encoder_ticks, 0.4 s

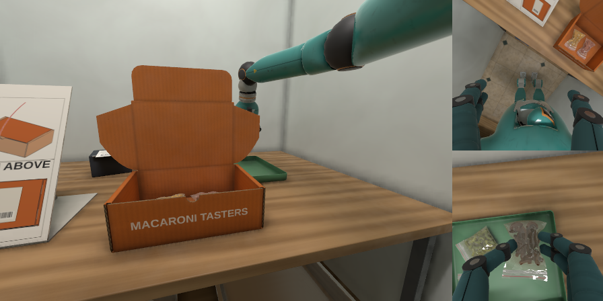R joints 90 78 -66 52 -97 73 -59, 628 -598 116, 26 -22 -94, -57 -82 3, 32, tips 0 -24 145, 12 25 146, -12 26 146. L joints 128 46 -48 103 -59 116 8, 350 41 371, 0 0 -100, 0 -100 0, 126, tips 0 75 145, 12 -74 147, -12 -74 147. Torso joints 419. Base. Head -44 11. Camera 168 -64 206, 71 -68 -20, -69 -72 0
3069,2937,1300,2635,946,2883,1371,32,0,-24,145,12,25,146,-12,26,146,3504,2569,1498,3221,1375,3363,2141,126,0,75,145,12,-74,147,-12,-74,147,419,0,0,2048,1552,2176

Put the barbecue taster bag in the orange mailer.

3075,2961,1305,2660,950,2900,1374,28,0,-22,145,12,22,146,-12,24,146,3504,2570,1498,3221,1375,3363,2141,126,0,75,145,12,-74,147,-12,-74,147,419,0,0,2048,1553,2176
